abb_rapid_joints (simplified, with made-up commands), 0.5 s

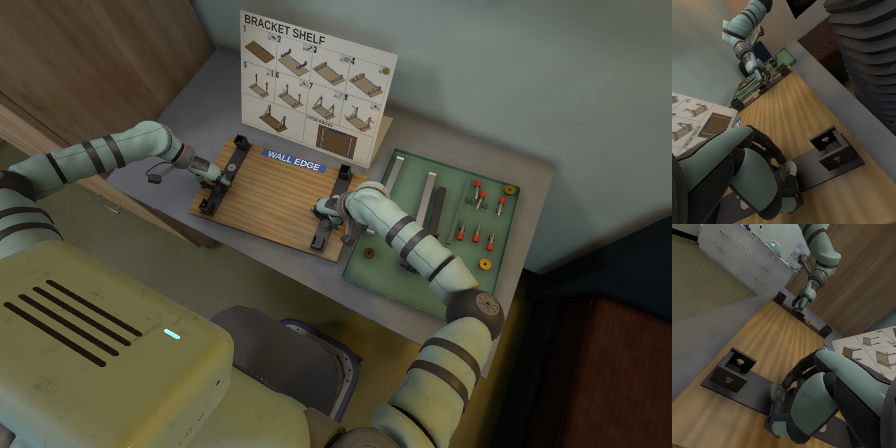R joints 70 31 -70 87 103 -57 -5, 456 51 31, -12 5 -99, 13 99 3, 9, tips 14 24 90, 15 53 92, 5 37 57. L joints 32 85 -45 98 136 -61 -47, 413 363 31, -11 -1 -99, -38 92 3, 9, tips 14 -23 91, 15 -53 91, 5 -37 54. Torso joints 232. Base. Camera 191 -162 833, 31 22 -92, 46 -89 -5
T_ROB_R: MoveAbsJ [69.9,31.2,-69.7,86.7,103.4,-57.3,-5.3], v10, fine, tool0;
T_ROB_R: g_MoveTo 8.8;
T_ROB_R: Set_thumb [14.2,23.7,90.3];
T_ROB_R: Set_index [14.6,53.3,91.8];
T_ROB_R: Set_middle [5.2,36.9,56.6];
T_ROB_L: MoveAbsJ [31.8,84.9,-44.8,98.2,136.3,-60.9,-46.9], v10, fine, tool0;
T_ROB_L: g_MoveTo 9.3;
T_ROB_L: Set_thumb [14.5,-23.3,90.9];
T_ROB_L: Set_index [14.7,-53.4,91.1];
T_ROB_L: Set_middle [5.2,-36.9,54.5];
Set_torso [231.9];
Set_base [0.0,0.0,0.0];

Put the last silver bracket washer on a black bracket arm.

T_ROB_R: MoveAbsJ [68.8,32.1,-70.3,89.7,96.1,-54.0,-3.6], v30, fine, tool0;
T_ROB_R: g_MoveTo 6.6;
T_ROB_R: Set_thumb [14.0,24.9,89.8];
T_ROB_R: Set_index [14.7,51.0,90.8];
T_ROB_R: Set_middle [5.3,36.9,55.9];
T_ROB_L: MoveAbsJ [31.1,84.2,-44.7,97.5,136.3,-60.4,-48.1], v10, fine, tool0;
T_ROB_L: g_MoveTo 0.0;
T_ROB_L: Set_thumb [15.1,-25.8,89.1];
T_ROB_L: Set_index [15.1,-49.0,89.2];
T_ROB_L: Set_middle [5.2,-36.9,54.4];
Set_base [0.0,0.1,0.0];
